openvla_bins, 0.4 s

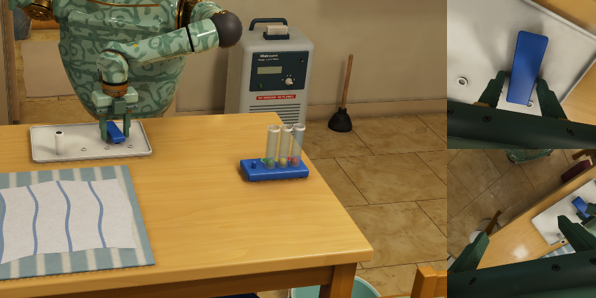R -499 -372 1961, -7 88 47, 99 13 -9, 110. L -287 -41 1968, -7 88 47, 90 -15 41, 50. Base. Camera 938, 7 -88 -47

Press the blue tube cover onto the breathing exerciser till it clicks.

128 128 128 128 128 128 255 124 124 136 128 127 127 117 128 128 128
